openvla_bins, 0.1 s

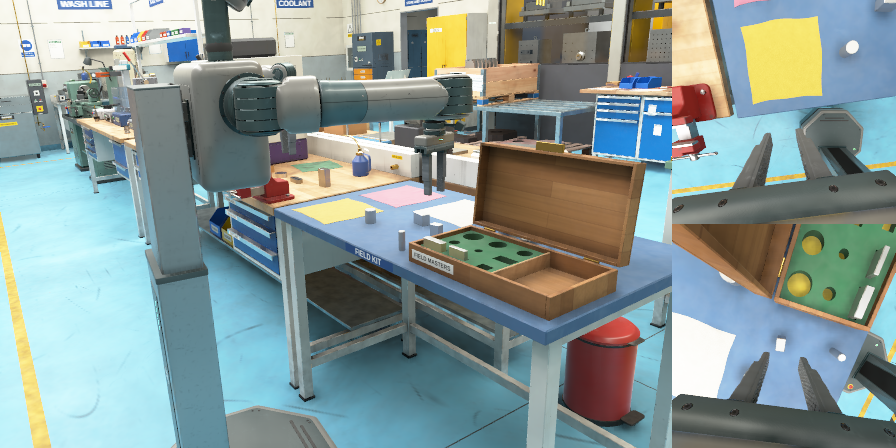R 296 -105 1671, 5 96 29, -74 23 -63, 50. L -164 -257 1933, 5 95 30, 54 22 -81, 41. Base. Camera 566, -5 -95 -30

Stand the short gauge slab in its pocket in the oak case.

129 135 130 128 127 126 94 128 128 128 128 128 128 81 128 128 128
